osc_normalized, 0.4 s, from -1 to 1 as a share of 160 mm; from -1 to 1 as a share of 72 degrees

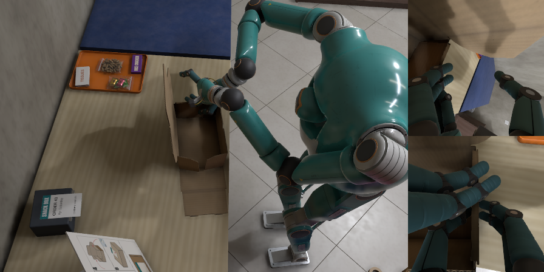R 465 -177 50, 60 5 -80, 9 -100 1, 9, tips 0 -14 145, 12 13 146, -12 12 146. L 517 -205 142, 57 -68 -45, 28 -36 89, 76, tips 0 43 146, 12 -49 147, -12 -50 145. Base. Camera 552 753 1171, -7 -58 -81, -100 5 4

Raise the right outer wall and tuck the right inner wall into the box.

[0.001, 0.009, -0.008, 0.000, 0.000, 0.000, 0.89, 0.000, 0.000, 0.000, 0.000, -0.004, 0.006, 0.000, -0.007, 0.001, 0.011, 0.014, -0.151, -0.010, 0.008, 0.003, -0.17, 0.000, 0.000, 0.000, 0.000, 0.036, 0.005, 0.000, 0.041, 0.009, 0.000, 0.000, 0.000]
